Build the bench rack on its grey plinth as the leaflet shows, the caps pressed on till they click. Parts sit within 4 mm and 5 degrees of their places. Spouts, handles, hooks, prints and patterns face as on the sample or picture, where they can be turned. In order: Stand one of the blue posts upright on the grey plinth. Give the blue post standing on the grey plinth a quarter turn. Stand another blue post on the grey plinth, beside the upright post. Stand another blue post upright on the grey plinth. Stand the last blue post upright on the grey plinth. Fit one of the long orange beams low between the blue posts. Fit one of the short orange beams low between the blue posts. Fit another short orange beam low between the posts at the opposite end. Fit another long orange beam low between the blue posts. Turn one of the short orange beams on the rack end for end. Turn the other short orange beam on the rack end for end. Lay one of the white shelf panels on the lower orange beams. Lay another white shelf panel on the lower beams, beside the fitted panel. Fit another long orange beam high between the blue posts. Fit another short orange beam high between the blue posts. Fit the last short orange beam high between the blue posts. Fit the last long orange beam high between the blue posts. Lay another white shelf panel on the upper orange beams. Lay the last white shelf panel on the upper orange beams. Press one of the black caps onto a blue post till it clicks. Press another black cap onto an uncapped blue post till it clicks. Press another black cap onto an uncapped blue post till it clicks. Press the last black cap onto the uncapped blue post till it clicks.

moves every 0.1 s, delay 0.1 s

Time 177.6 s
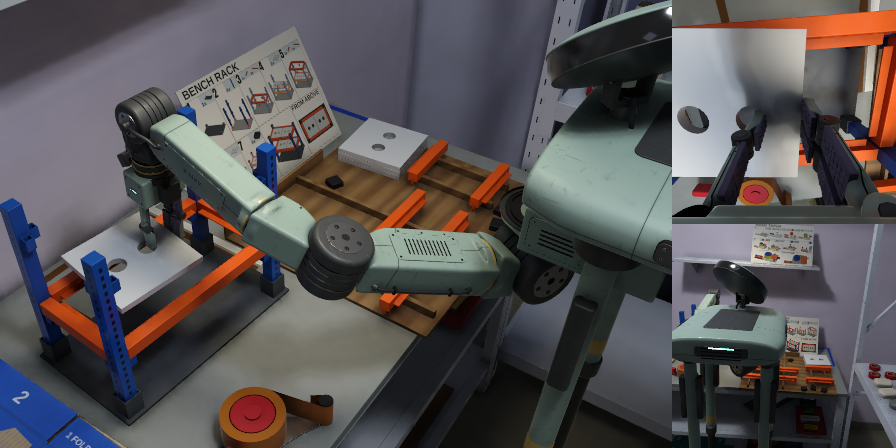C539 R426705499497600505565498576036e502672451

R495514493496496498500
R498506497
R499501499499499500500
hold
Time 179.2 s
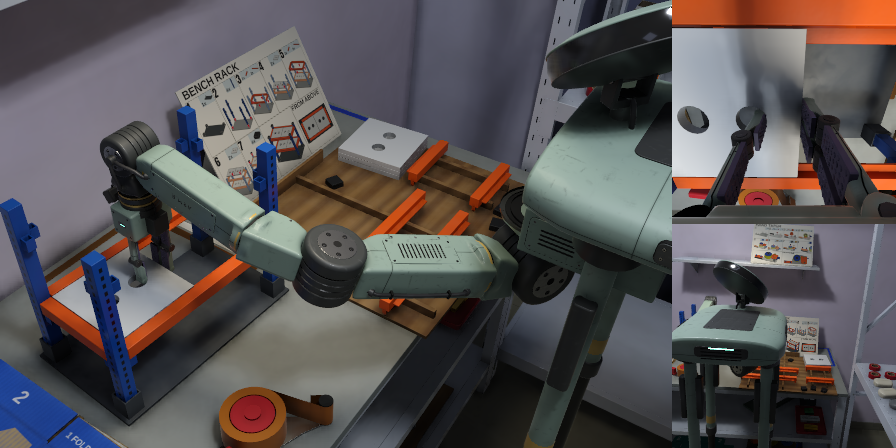C539 R422717493500600500560500580036e500678453

R500500500
hold
R500501500500500500513
hold
hold
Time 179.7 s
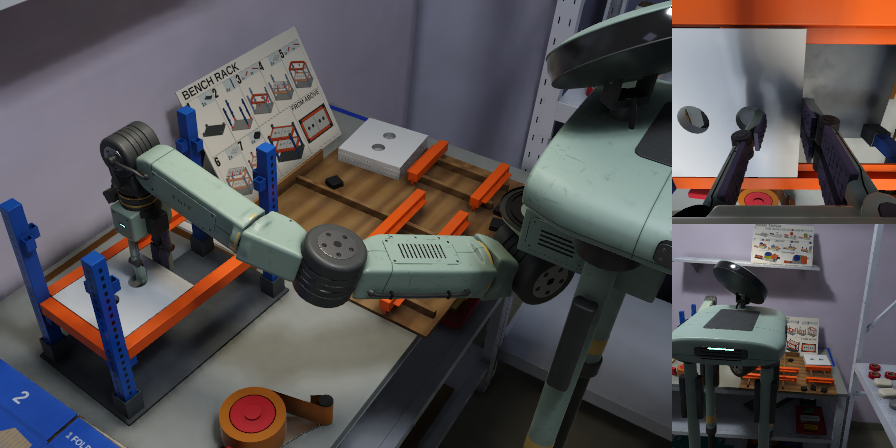C539 R422717493500600500560500580037e500678452

hold
hold
hold
R500496500
R500491500
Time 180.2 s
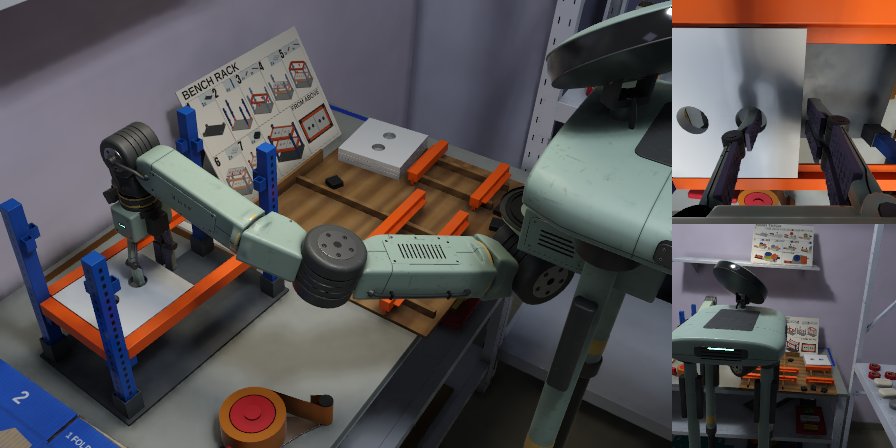C539 R422717493500600500560500580049e500678452

R502483504500501500500
R505477509501502500500
R512473519503504501500
R520475530504506502500
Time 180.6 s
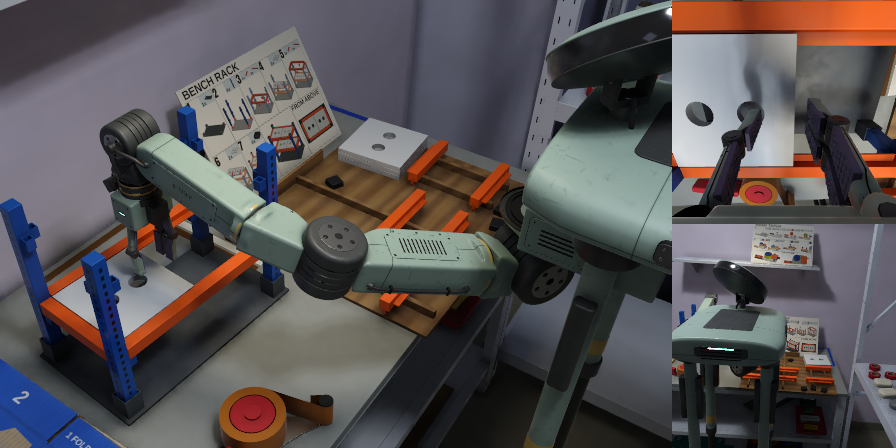C539 R423710495500600501562500579049e500674454

R526477538504508503531
R528479541505509502500
R530480543505510502500
R531481543503511502500
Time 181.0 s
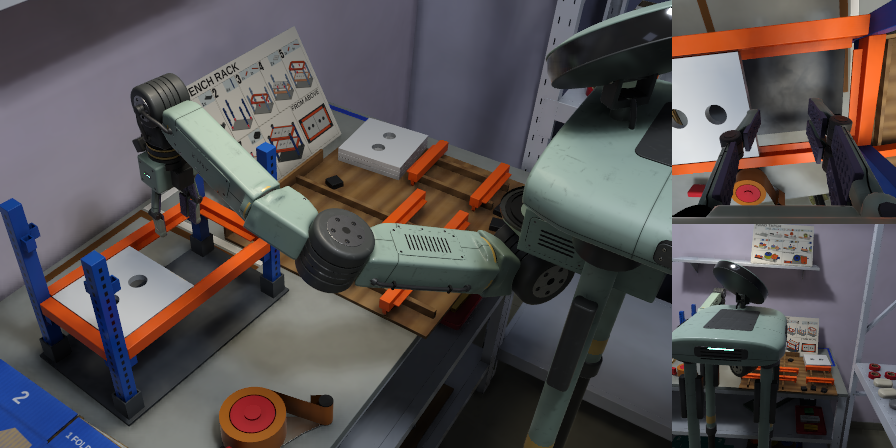C539 R433700510497600507570498572055e502671453

R532483543502511501500
R532487541501511501500
R533490542500511501500
R534492543500512501500
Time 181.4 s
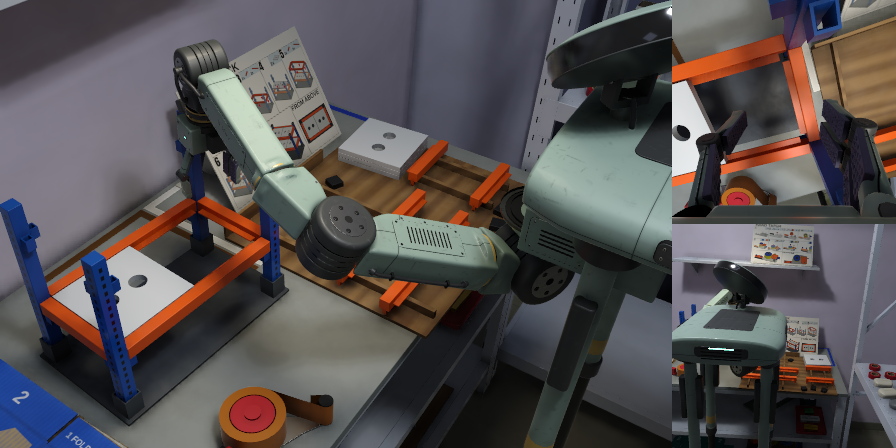C539 R447693528495599510581498559080e502667457

R534495542499512500500
R535498541498512500500
R536501542498513500500
R535503541498513501500
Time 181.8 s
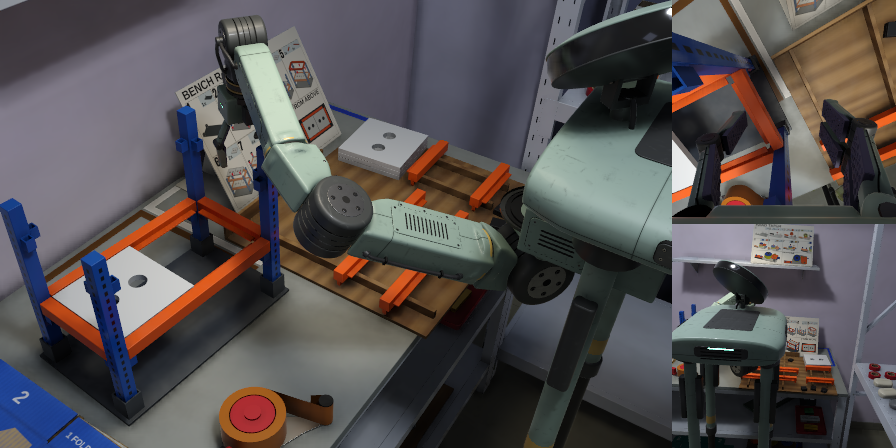C539 R462691547496599509590500544080e501664466

R535505541497513501500e497501531
R535507541497513500500
R534510540497513500500
R535512539497513500500
